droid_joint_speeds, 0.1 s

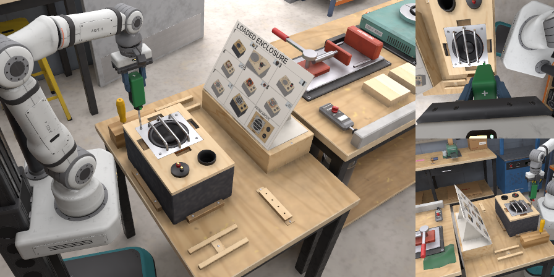R joints -42 -16 122 0 74 112, 274 195 358, 0 0 -100, -94 -35 0, 42. Torso joints 478. Base. Camera 249 -859 1143, 17 69 -70, 98 -22 2

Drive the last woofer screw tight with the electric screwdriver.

[0.00, 0.00, 0.00, 0.00, 0.00, 0.00, 0.73, 0.000, 0.000, 0.000, 0.00]
